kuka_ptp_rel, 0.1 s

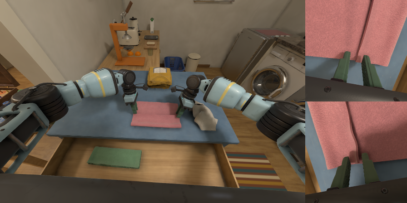R joints 97 26 -83 69 97 -84 -46, 544 -128 830, -26 26 -93, 96 -1 -27, 23. L joints 102 21 -92 65 98 -85 -47, 556 127 834, -25 -14 -96, -97 0 26, 24. Torso joints 426. Base. Head 3 48. Camera 182 4 1334, 67 3 -74, 5 -100 0

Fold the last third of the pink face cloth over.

R: PTP_REL {A1 0.69, A2 -1.06, A3 -0.71, A4 -0.89, A5 -1.36, A6 -0.37, A7 0.23}
L: PTP_REL {A1 0.28, A2 -0.40, A3 -0.35, A4 -0.24, A5 -1.14, A6 0.51, A7 0.54}
